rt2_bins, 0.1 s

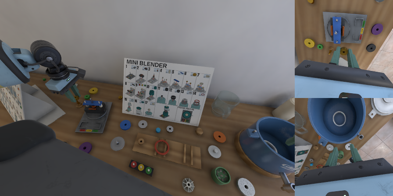R 463 -336 215, 0 1 -100, -50 -87 -1, 38. L 401 471 162, -1 0 -100, -99 -17 1, 23. Base. Head 22 48. Camera 193 30 554, 62 25 -74, 37 -93 0

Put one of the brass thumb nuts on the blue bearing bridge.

0 128 128 128 128 128 128 168 132 128 124 128 128 128 217 128 128 128 128 128
